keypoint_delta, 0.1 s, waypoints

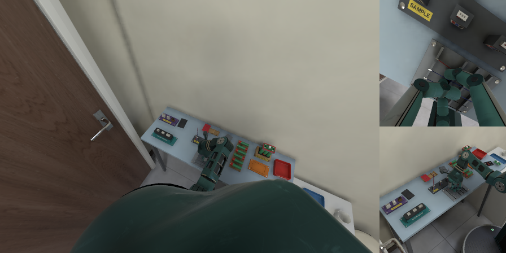R 81 802 343, -9 99 5, 87 10 -48, 14, tips 0 22 124, 10 6 153, -11 6 152. Base. Head -35 55. Camera 824, 0 82 57, 100 0 0

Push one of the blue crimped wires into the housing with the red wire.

R499503500506501498498500503t500500499i500500500m500500500 B500500500 E503500
